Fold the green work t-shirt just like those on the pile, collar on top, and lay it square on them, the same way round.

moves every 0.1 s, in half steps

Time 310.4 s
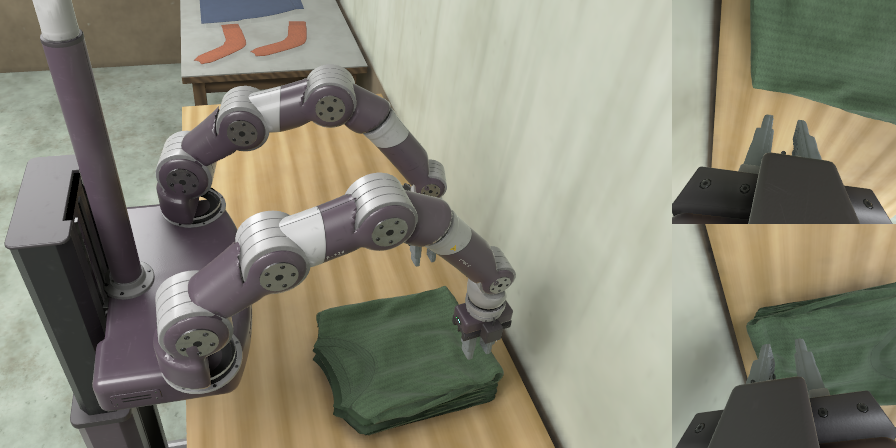C541 R578736430510599503405510471027e518634415 L559736492509599504405510470027e500632490

R534536523500500496491 L543536486499500494491
R530536521 L537536489
R526536519502500496494 L535536493500500498494
R523536516 L530538497
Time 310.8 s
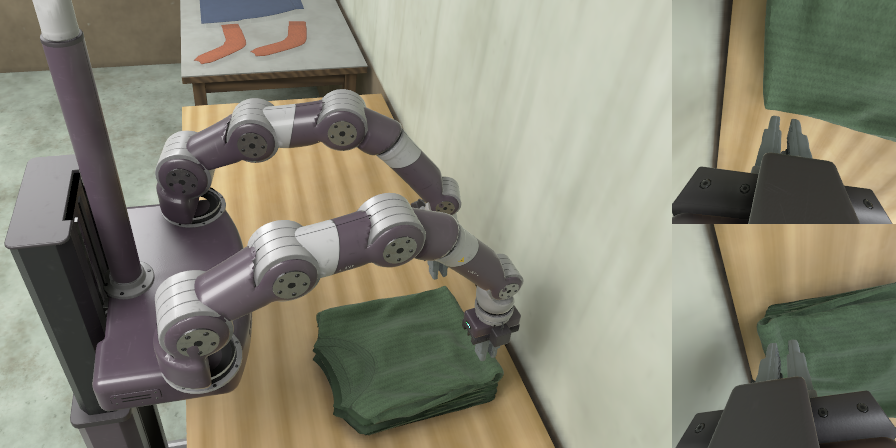C541 R585745434511599503405512471012e523646418 L567745490510599504405511470012e506643489

R521536516500498498496 L526538496500500498496
R517538516 L524538498
R513538513 L518538500
R509530509 L510528501
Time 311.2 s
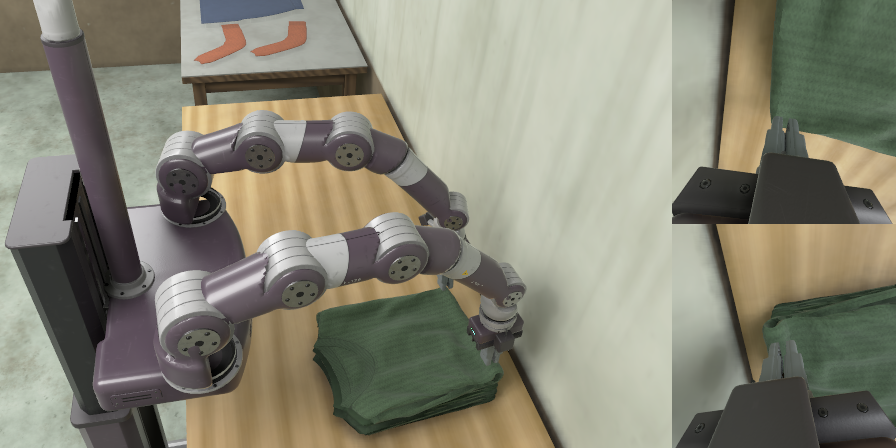C541 R589753438511599503405512470007e526657420 L573753490511599504405511470006e510655489

R504522504 L506520501
R500524502 L502524500
R500530502500500500503 L500532502500500498504
R502534502500500500503 L500534502500500498504
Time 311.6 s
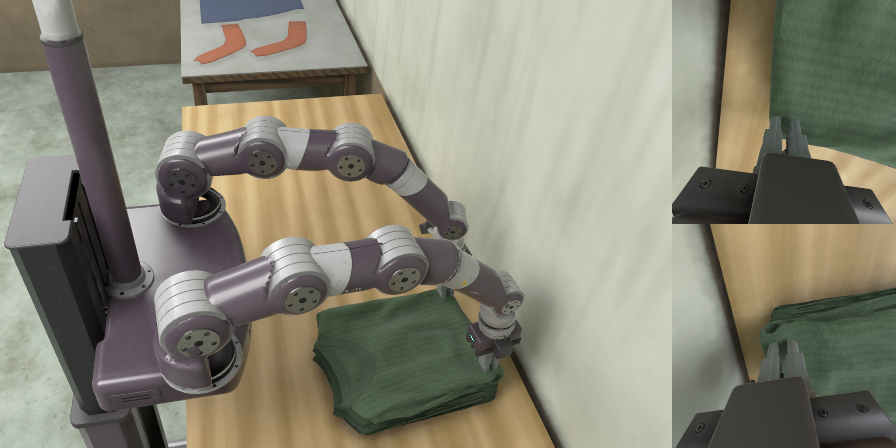C541 R590760438511599503405511470010e527664421 L574760490512599504405512470010e511661489

R502532500500500498497 L502532502500500500497
R500528500 L500528500
R500524500 L498524500
R500518500 L498516500
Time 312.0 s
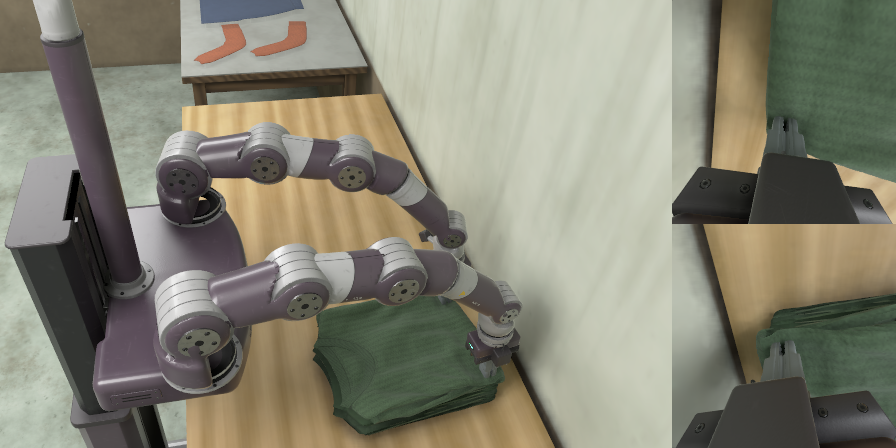C541 R591766438512599503405512470004e527671421 L574766490511599504405512470004e512667489

R498514500 L500512500
R498510500
R498510500500502502497 L498510500
hold
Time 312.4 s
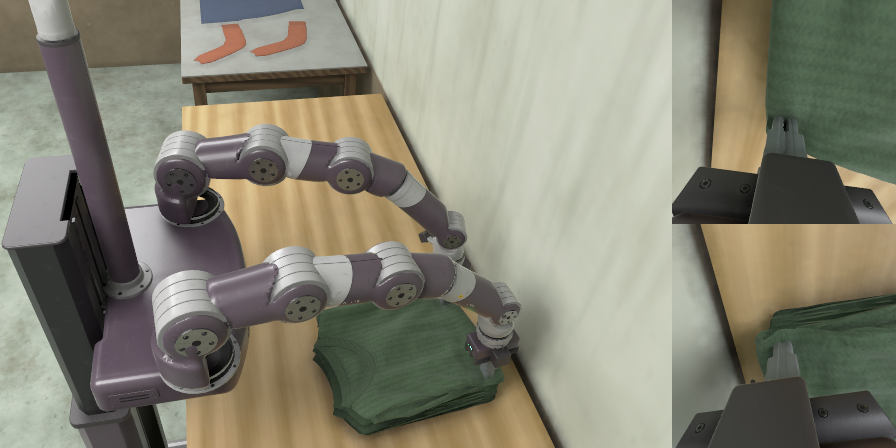C541 R591766439512599503405512471000e527673421 L574766490512599504405512470004e512669489

R498508500500500500507
hold
hold
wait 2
R496502498 L498504500
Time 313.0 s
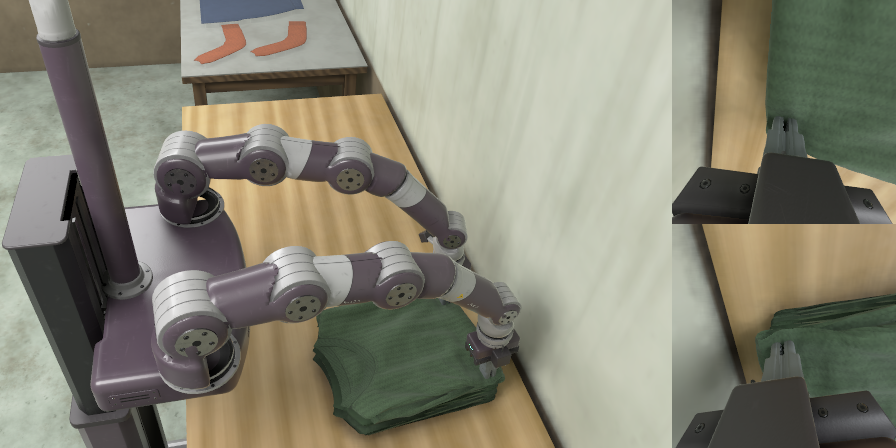C541 R591766439512599503405513471003e527673421 L575766490511599504405512470004e512669489

R496496498 L498496500
R496488500 L498488500
R496476500 L498476500
R496464500 L498464500
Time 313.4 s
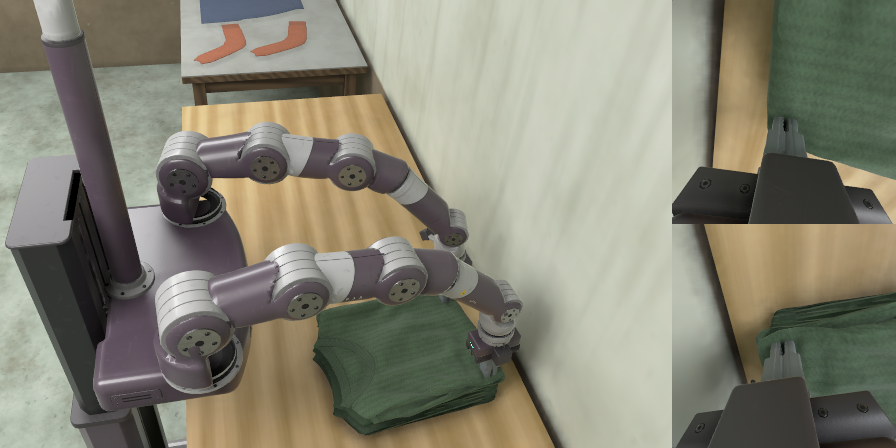C541 R591764439512599503405512470004e527669421 L575763490511599504405512470004e512666489

R496458498 L496458500
R496456500 L496456500
R498456500500500500507 L496458500500500500507
R498458500 L498458502
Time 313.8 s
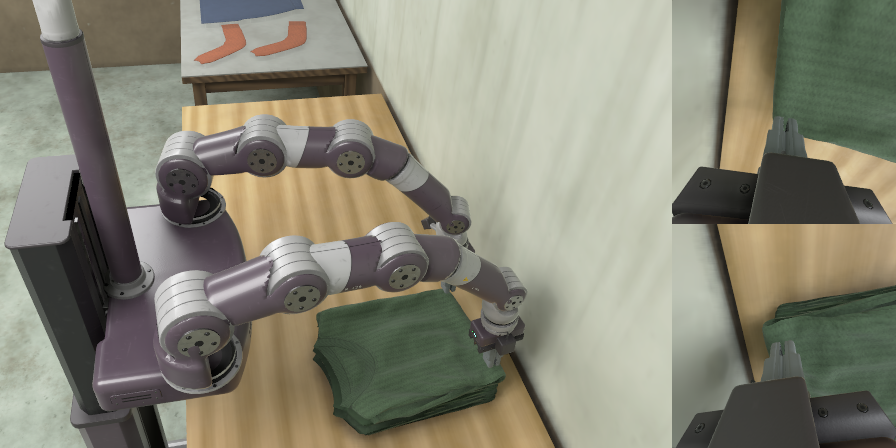C541 R591755439512599503405513470009e527661421 L575754490512599504405512470006e511658489

R496458498500500502512 L496460502500500502515
R490458495 L490460503
R487458491500500502511 L481458506500500502511
R481458486 L475458510
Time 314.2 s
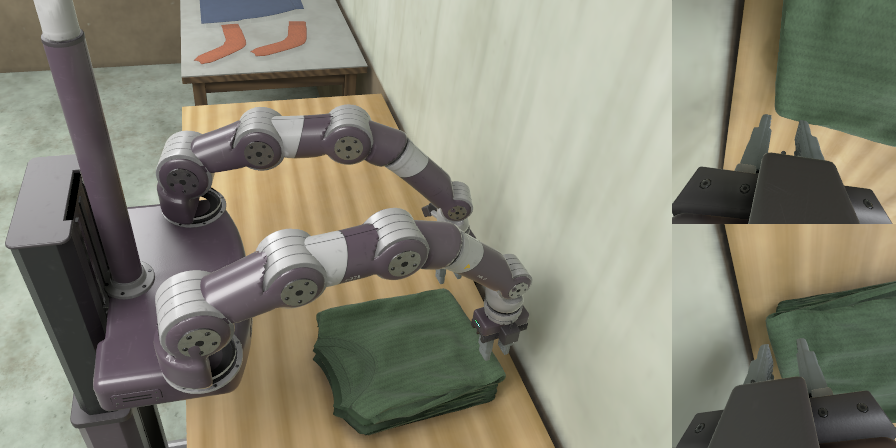C541 R590746437511599503405511470032e525653420 L573746491511599504405511470032e509650489

R479458484500500502510 L471458513500500502510
R476458482 L464458517
R472458479498500502511 L460460518500500502510
R468458475 L454458520
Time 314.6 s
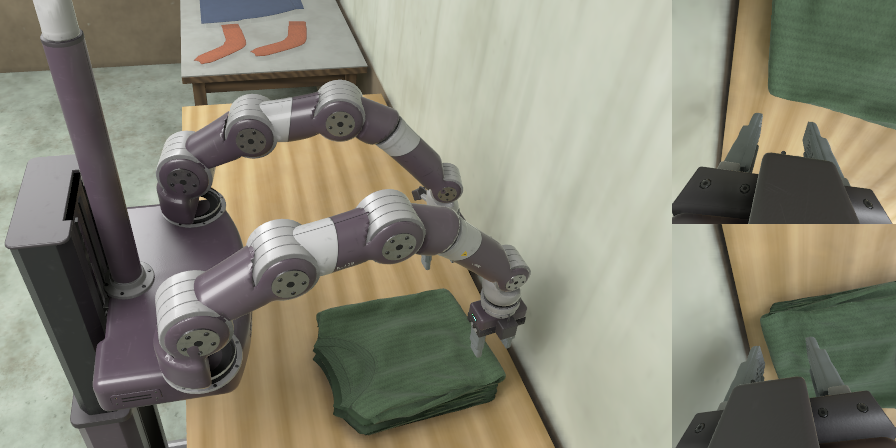C541 R585737433510599503405511470053e522642417 L566737495510599503405511470052e504638491

R465458471500500502510 L450458521500500502511
R461458468 L445458525
R457460468500500504510 L439460528500500504510
R455458466 L435460530
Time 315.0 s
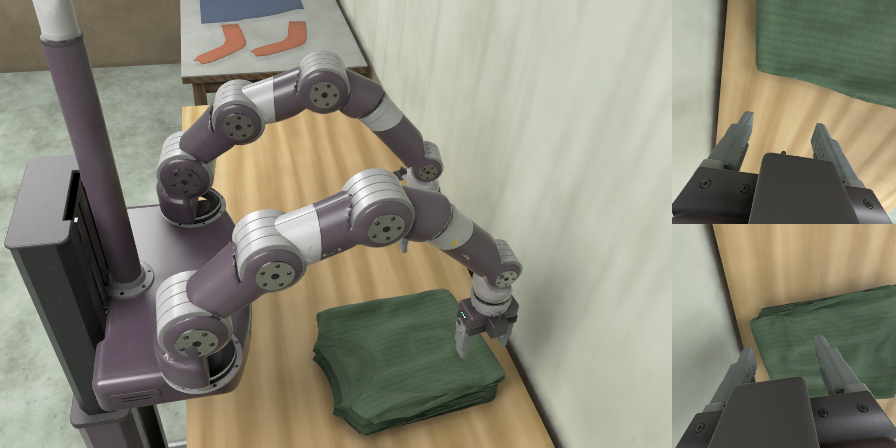C541 R576728427509600503405510470073e516630413 L554728500509600503405509470073e496626494

R455458462498500502511 L433458532500500502511
R452458459498500502500 L429458532500500502500
R450460459500500504507 L427460533500500504507
R453464461e474456479 L433464532e475482510
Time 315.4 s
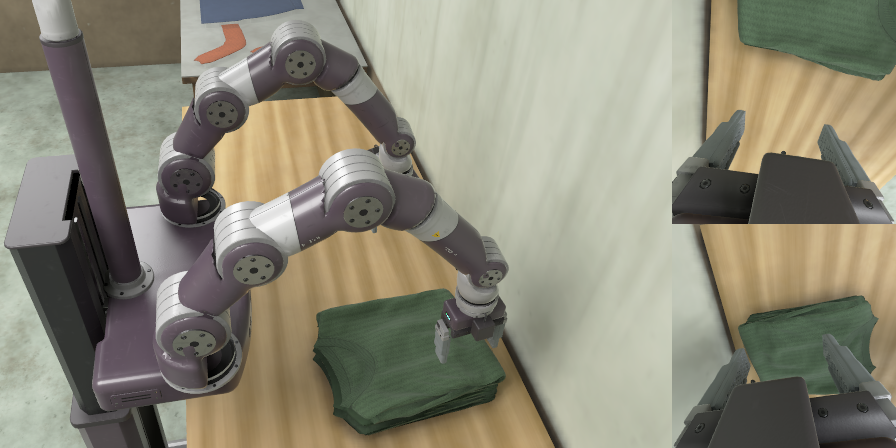C541 R566719418508600503405508470091e508619408 L538719507508600502405508470091e484614498

R461470468498500502503 L443470527500500502503
R470478475 L456478520
R480486482500500502500 L468486515500500502500
R489492491 L483490508
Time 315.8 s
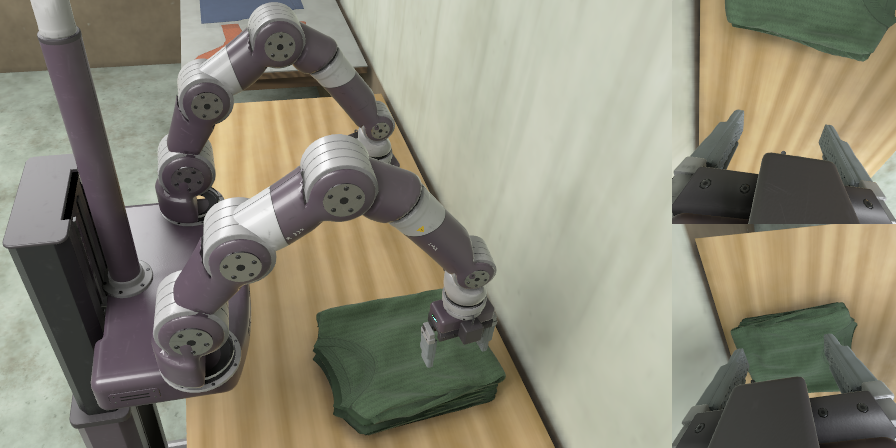C541 R559714412507600502405508470094e503612405 L529714512508600502405508470094e476609500

hold
hold
hold
hold
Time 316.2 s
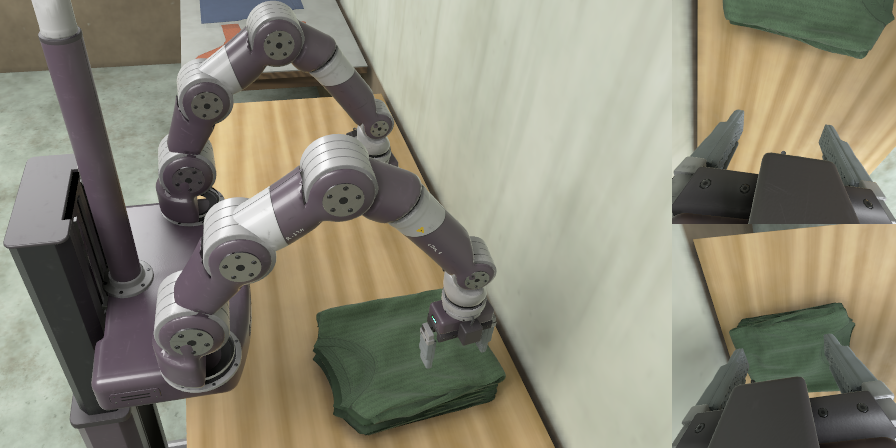C541 R559714412507600502405507470094e503612404 L528714512507600502405507470094e476608500

hold
hold
hold
hold
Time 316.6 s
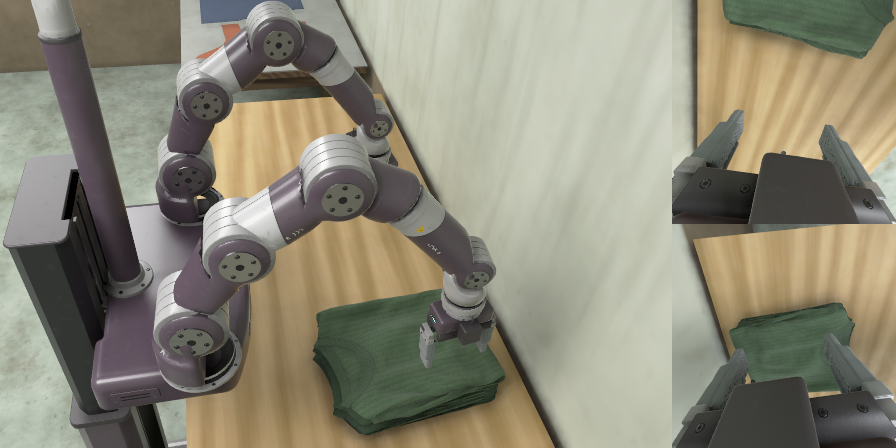C541 R559714412507600502405507470094e503612404 L528714512507600502405507470094e476608500

hold
hold
hold
hold
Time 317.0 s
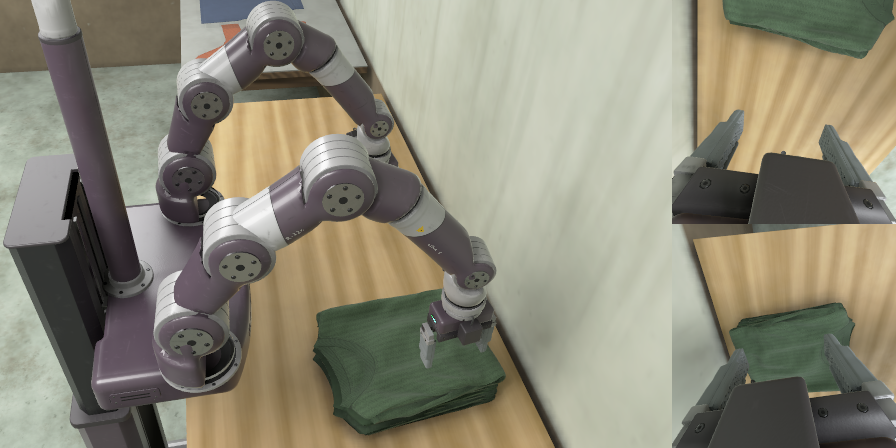C541 R559714412507600502405507470094e503612404 L528714512507600502405507470094e476608500

done
